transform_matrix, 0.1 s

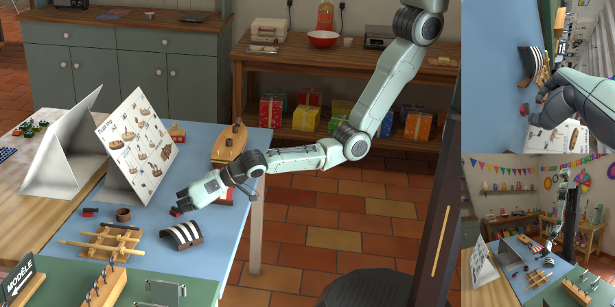R 621 478 55, 76 -18 -63, 23 97 0, 21, tips 20 27 149, 20 82 150, 8 52 90, -13 48 79. Base. Camera -132 1693 963, 39 -80 -45, -89 -45 1
matrix: -0.610 0.235 0.757 0.621 0.146 0.972 -0.183 0.478 -0.779 -0.001 -0.627 0.055; gripper: 0.021; thumb: 0.020 0.027 0.149; index: 0.020 0.082 0.150; middle: 0.008 0.052 0.090; ring: -0.013 0.048 0.079
base: 0.000 0.000 0.000

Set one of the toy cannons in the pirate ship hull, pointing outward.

matrix: -0.610 0.235 0.757 0.624 0.146 0.972 -0.183 0.477 -0.779 -0.001 -0.627 0.052; gripper: 0.017; thumb: 0.020 0.028 0.149; index: 0.020 0.083 0.150; middle: 0.008 0.053 0.090; ring: -0.013 0.048 0.080
